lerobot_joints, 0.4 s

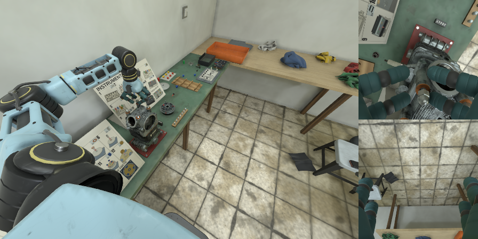R joints -13 91 31 128 90 -88 -51, 420 -341 1137, 34 0 -94, 0 100 0, 112, tips 19 -66 131, 19 66 131, -19 66 131, -19 -66 131. L joints 44 79 -40 94 82 -95 124, 440 476 1024, 0 1 -100, 40 -92 -1, 18, tips 19 17 109, 19 -17 109, -19 -17 109, -19 19 110. Torso joints 767. Base. Head 31 49. Camera 121 40 1464, 56 34 -75, 52 -85 0
{"right_j1.pos": -13.1, "right_j2.pos": 91.3, "right_j3.pos": 31.1, "right_j4.pos": 128.2, "right_j5.pos": 89.8, "right_j6.pos": -87.7, "right_j7.pos": -51.0, "right_grip.pos": 100, "right_thumb_x.pos": 18.6, "right_thumb_y.pos": -66.0, "right_thumb_z.pos": 131.1, "right_index_x.pos": 18.6, "right_index_y.pos": 66.0, "right_index_z.pos": 131.1, "right_middle_x.pos": -18.6, "right_middle_y.pos": 66.0, "right_middle_z.pos": 131.1, "right_ring_x.pos": -18.6, "right_ring_y.pos": -66.0, "right_ring_z.pos": 131.1, "left_j1.pos": 44.2, "left_j2.pos": 79.5, "left_j3.pos": -40.0, "left_j4.pos": 93.7, "left_j5.pos": 82.2, "left_j6.pos": -95.0, "left_j7.pos": 123.9, "left_grip.pos": 16, "left_thumb_x.pos": 18.5, "left_thumb_y.pos": 17.0, "left_thumb_z.pos": 108.9, "left_index_x.pos": 18.6, "left_index_y.pos": -16.8, "left_index_z.pos": 108.9, "left_middle_x.pos": -18.6, "left_middle_y.pos": -16.9, "left_middle_z.pos": 109.0, "left_ring_x.pos": -18.6, "left_ring_y.pos": 19.3, "left_ring_z.pos": 110.4, "t1.pos": 766.9, "forward.pos": 0.0, "left.pos": 0.0, "turn_left.pos": 0.0, "pan.pos": 31.4, "tilt.pos": 48.7}

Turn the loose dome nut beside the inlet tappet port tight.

{"right_j1.pos": -13.3, "right_j2.pos": 91.6, "right_j3.pos": 31.0, "right_j4.pos": 128.0, "right_j5.pos": 89.9, "right_j6.pos": -87.4, "right_j7.pos": -51.1, "right_grip.pos": 100, "right_thumb_x.pos": 18.6, "right_thumb_y.pos": -65.8, "right_thumb_z.pos": 131.2, "right_index_x.pos": 18.6, "right_index_y.pos": 65.7, "right_index_z.pos": 131.2, "right_middle_x.pos": -18.6, "right_middle_y.pos": 65.7, "right_middle_z.pos": 131.2, "right_ring_x.pos": -18.6, "right_ring_y.pos": -65.7, "right_ring_z.pos": 131.2, "left_j1.pos": 46.8, "left_j2.pos": 74.5, "left_j3.pos": -40.1, "left_j4.pos": 91.0, "left_j5.pos": 79.1, "left_j6.pos": -97.8, "left_j7.pos": 124.4, "left_grip.pos": 16, "left_thumb_x.pos": 18.5, "left_thumb_y.pos": 16.7, "left_thumb_z.pos": 108.7, "left_index_x.pos": 18.6, "left_index_y.pos": -16.5, "left_index_z.pos": 108.5, "left_middle_x.pos": -18.6, "left_middle_y.pos": -16.8, "left_middle_z.pos": 109.1, "left_ring_x.pos": -18.6, "left_ring_y.pos": 17.0, "left_ring_z.pos": 109.0, "t1.pos": 766.9, "forward.pos": -0.2, "left.pos": 0.1, "turn_left.pos": 0.1, "pan.pos": 31.4, "tilt.pos": 48.7}
